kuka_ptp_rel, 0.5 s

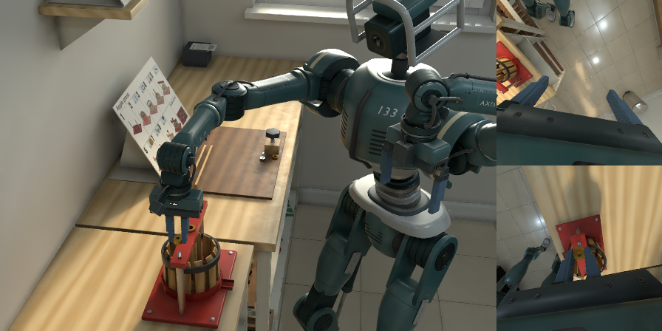R joints 94 7 -94 44 -85 90 -7, 612 -79 245, 1 -1 -100, 71 -71 1, 19. L joints -3 128 30 108 135 -98 33, 334 319 479, 0 0 -100, 0 100 0, 110. Torso joints 456. Base. Camera 1186 964 1158, -51 -69 -52, -81 59 1

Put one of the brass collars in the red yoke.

R: PTP_REL {A1 -1.02, A2 0.64, A3 -0.41, A4 1.42, A5 -0.75, A6 -1.63, A7 0.78}
R: GRIP(0.0)
